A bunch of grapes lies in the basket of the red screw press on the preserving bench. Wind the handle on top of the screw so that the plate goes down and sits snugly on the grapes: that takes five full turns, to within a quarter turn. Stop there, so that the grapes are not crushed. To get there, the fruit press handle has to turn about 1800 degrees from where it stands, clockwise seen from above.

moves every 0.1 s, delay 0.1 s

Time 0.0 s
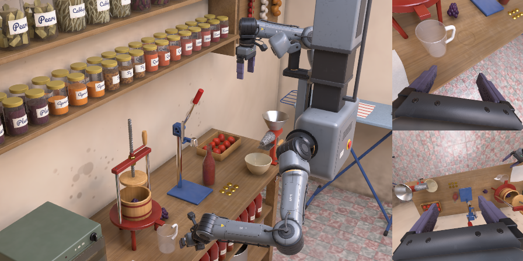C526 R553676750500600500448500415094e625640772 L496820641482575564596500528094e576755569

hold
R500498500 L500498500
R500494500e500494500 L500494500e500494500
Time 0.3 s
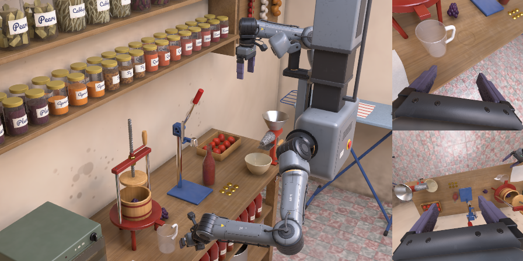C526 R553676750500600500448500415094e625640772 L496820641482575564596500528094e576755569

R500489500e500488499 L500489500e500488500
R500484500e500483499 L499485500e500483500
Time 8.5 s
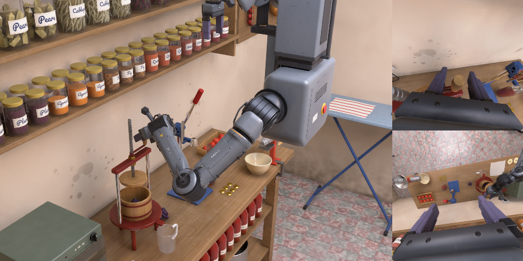C526 R516626728500600500448500415094e588590750 L440731707450558564579500562043e493719593

hold
hold
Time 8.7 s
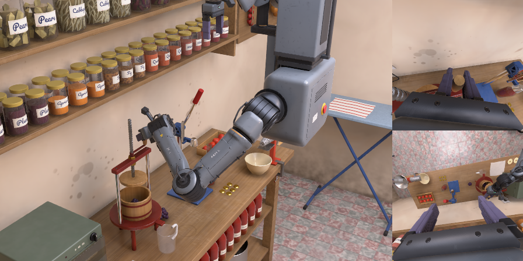C526 R516626728500600500448500415094e588590750 L440731707450558564579500562026e493719593

hold
L504500497500499500495
L512501492
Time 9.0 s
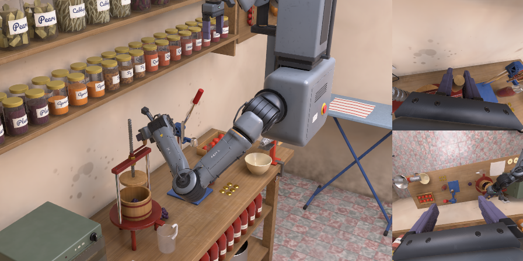C526 R516626728500600500448500415094e588590750 L440731707449558564579500562026e493719593

L519501483499499499500
L523502472497498497500e507495480
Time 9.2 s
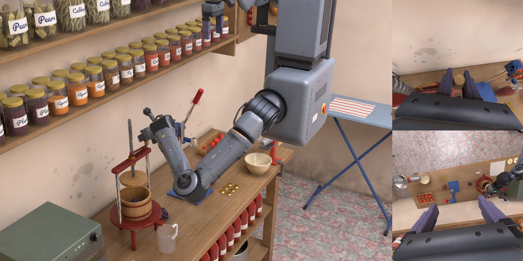C526 R516626728500600500448500415094e588590750 L443731705449558564578500562025e494719591

L520502463495496495500e503489478
L513503455493494494500
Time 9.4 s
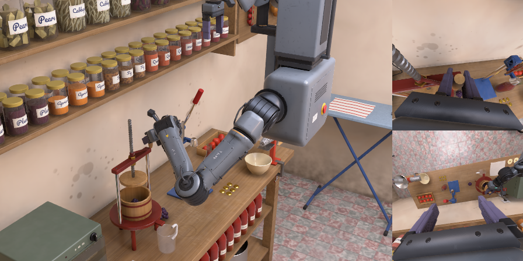C526 R516626728500600500448500415094e588590751 L449732696450562560577499564025e496717584

L503503451491492492500
L492504451489492491500e486460480
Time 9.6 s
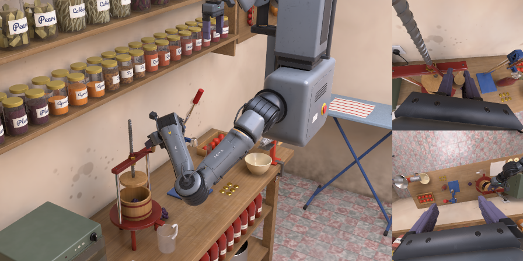C526 R516626728500600500448500415094e588590751 L451732688450566556574500567025e496714581

L482504454489491490500e483451481
L472504457489491488500e484456488
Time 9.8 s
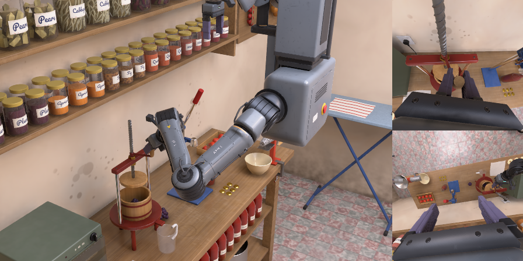C526 R516626728500600500448500415094e588590750 L449733678453574547570500571024e493706577

L464504465490490489500e484467501
L459503474491490489500e481474514
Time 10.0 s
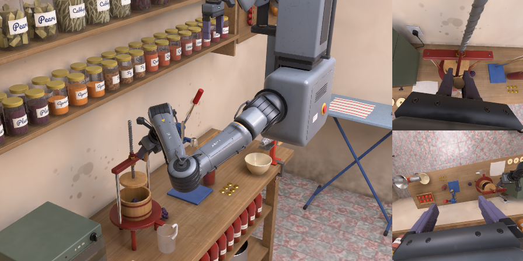C526 R516627728500600500448500415094e588590750 L441734667458583535564500577024e488692574

L455502485492491490500e478477523
L454501496493492490507e475476531
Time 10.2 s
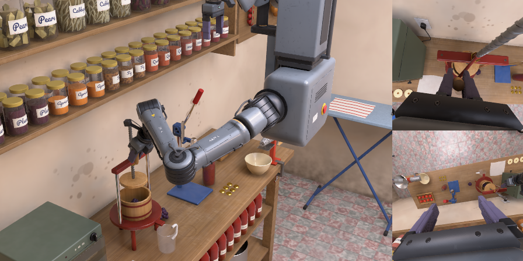C526 R516627728500600500448500415094e588590750 L434734663462588529560500580024e486690575

L456500507494494492500e475475537
L459499518496496495500e477476542
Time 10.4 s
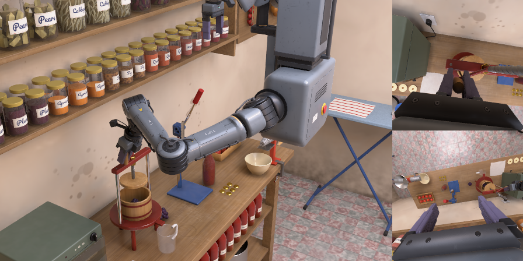C526 R516627728500600500448500415094e588590750 L424735663467592523556499583024e480684582

L464499527498497497500e481477542
L470498535499498499500e484477544
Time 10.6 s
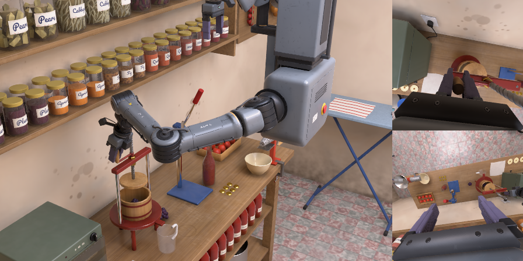C526 R516626728500600500448500415094e588590750 L413735669471594519553500585024e473677596

L479498542e488477543
L488498546e491481544
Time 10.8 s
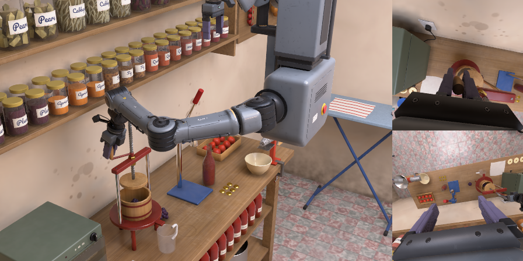C526 R516627728500600500448500415094e588590750 L409735675471594518553500585024e471674601

L499498547e495489540
L510498547e497494538
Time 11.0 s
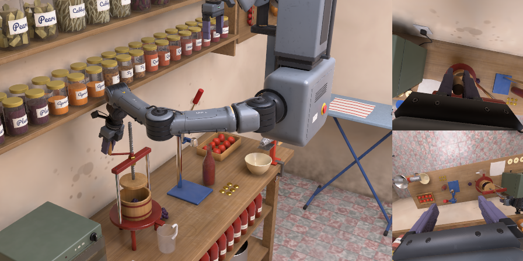C526 R516626728500600500448500415094e588590750 L407735687471594518553500585024e469669615

L520498544e499493528
L530498540e499489521
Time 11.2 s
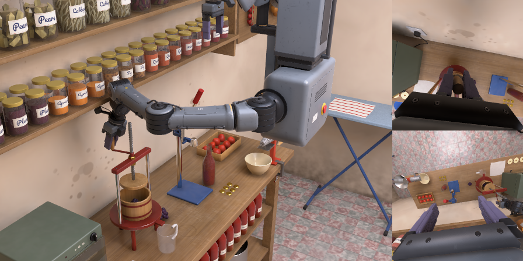C526 R516626728500600500448500415094e588590750 L411735697470594518553500585024e468667622

L537499531e501487513
L542499522e501485504
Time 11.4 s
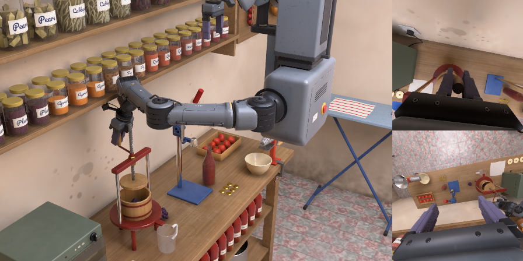C526 R516626728500600500448500415094e588589750 L418734704470594518553500585024e468664625

L546500512e501485497
L548500501e500488492
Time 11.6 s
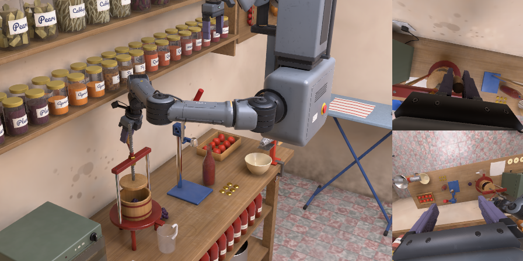C526 R516627728500600500448500415094e588590750 L426734706470593519553500585024e469663625

L545500490e501484483
L541500480e501487479
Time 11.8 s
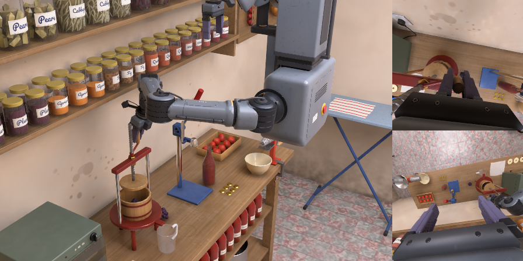C526 R516626728500600500448500415094e588590750 L436734706470593519553500585024e469660623

L536500471e503486473
L528500464e504490467
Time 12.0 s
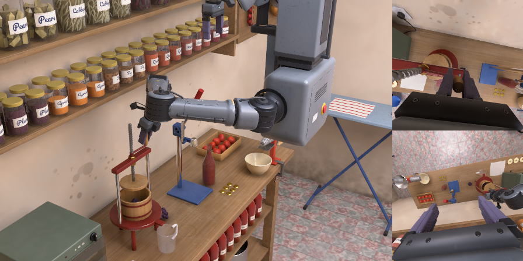C526 R516626728500600500448500415094e588590750 L445734701470593519553500585024e469657618

L519500457e505499462
L509500454e508501457
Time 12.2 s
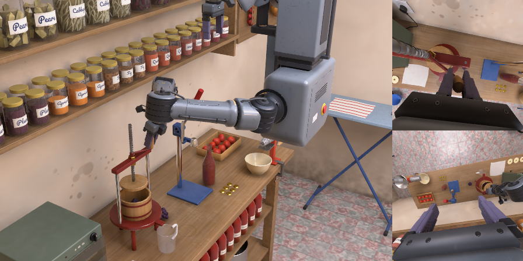C526 R516626728500600500448500415094e588590750 L451734693470594519553499585024e470654610

L497500453
L487500454
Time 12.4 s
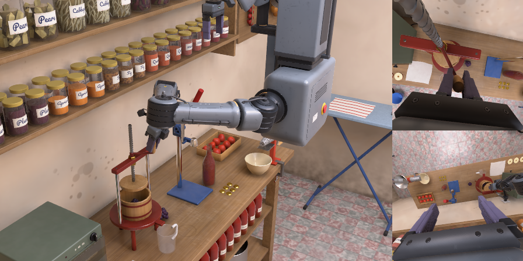C526 R516627728500600500448500415094e588590750 L452734683470594519553499585024e472654601

L476500458
L468500464
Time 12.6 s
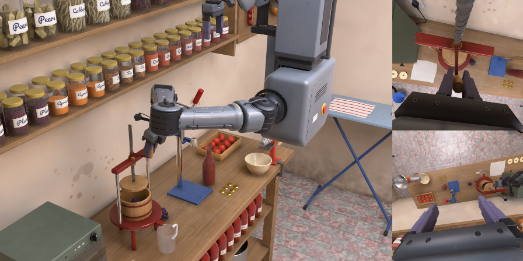C526 R516626728500600500448500415094e588590750 L449734673471594519553499585024e475656591

L461500472
L456500481
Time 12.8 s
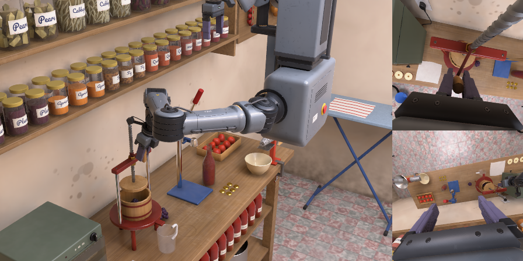C526 R516626728500600500448500415094e588590750 L442734666471594519553500585024e478657584

L453499492e497498506
L452499502
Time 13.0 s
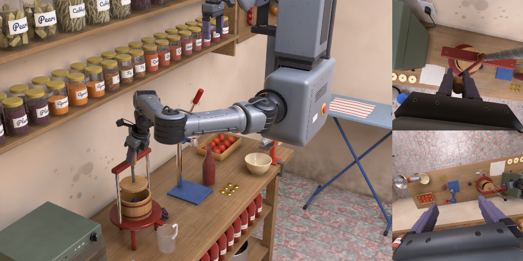C526 R516627728500600500448500415094e588590750 L432734662471594519553499585024e479658581

L455499513
L460499523
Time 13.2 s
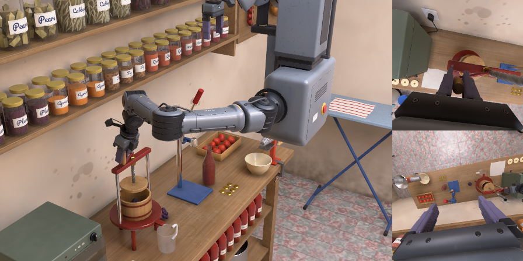C526 R516627728500600500448500415094e588590750 L422734663471594519553499585024e477657585

L466499531
L474499538
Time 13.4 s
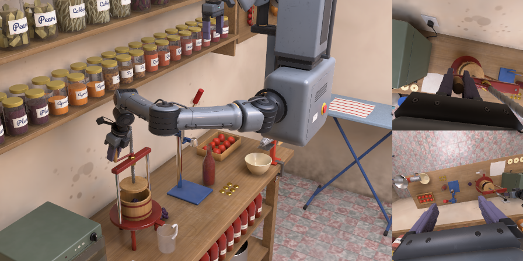C526 R516627728500600500448500415094e588590750 L412734671471594518553500585024e472657598

L484499543
L493499546
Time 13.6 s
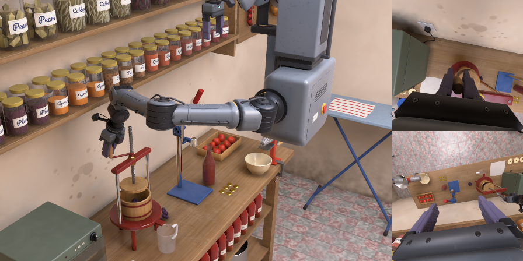C526 R516627728500600500448500415094e588590750 L408734680471594518553500585024e470657608

L504499547
L514499546
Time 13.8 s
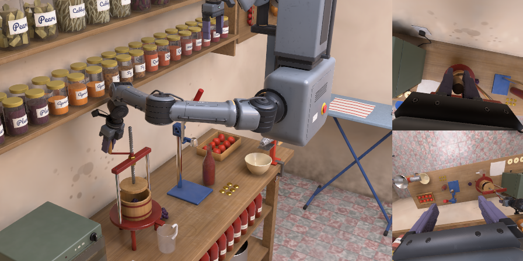C526 R516626728500600500448500415094e588590750 L407734687471594518553500585024e469657613

L524499541
L532499535
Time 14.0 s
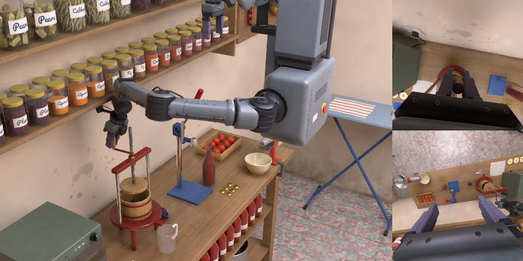C526 R516626728500600500448500415094e588590750 L411734697471594518553500585024e469657621

L540499527e501494510
L545499517e501493501
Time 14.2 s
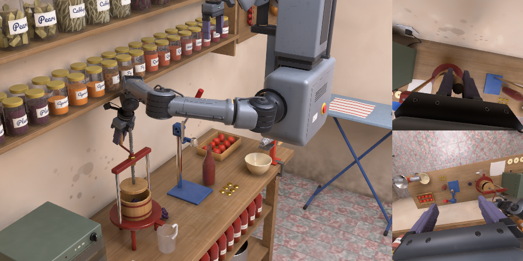C526 R516626728500600500448500415094e588590750 L418734704470594519553500585024e469658625

L546500506e500496494
L546500496e500497486
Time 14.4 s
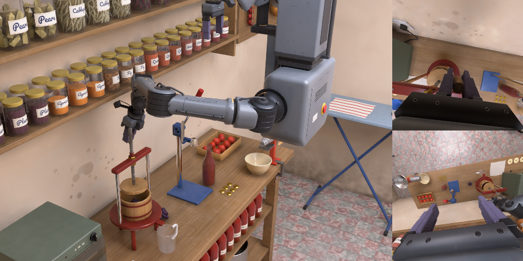C526 R516627728500600500448500415094e588590750 L428734707470594519553500585024e469656625

L544500486500499500500
L540500476
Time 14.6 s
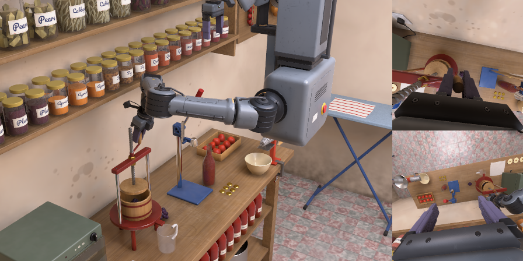C526 R516627728500600500448500415094e588590750 L438734705470593519553500585024e469655622

L533500468500500500500
L524500461e505493462
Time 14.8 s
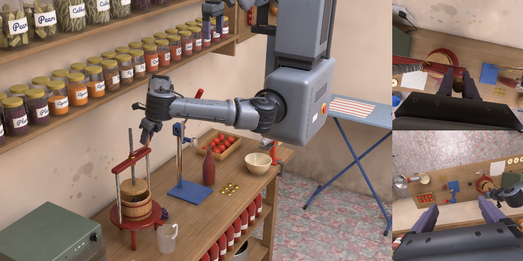C526 R516626728500600500448500415094e588590750 L446734699469593519553500585024e469655617

L514500456e508489458
L503500452e510497455
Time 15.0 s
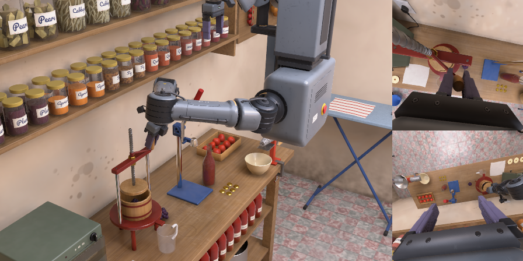C526 R516627728500600500448500415094e588590750 L451734691469593520553499585024e470654608

L492500453e512503454
L483501457
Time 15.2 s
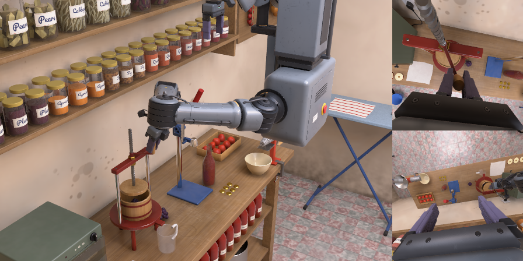C526 R516626728500600500448500415094e588590750 L452734681469593520553500585024e473653598

L479501466
L478500476500499500500
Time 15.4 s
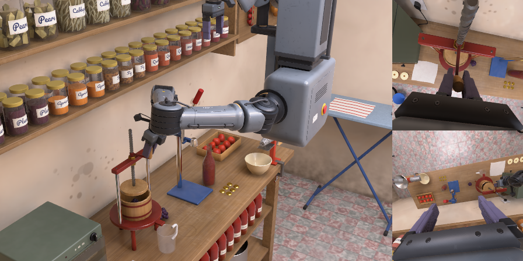C526 R516627728500600500448500415094e588590750 L449734672469593519553500585024e476654589

L483500486
L492500494
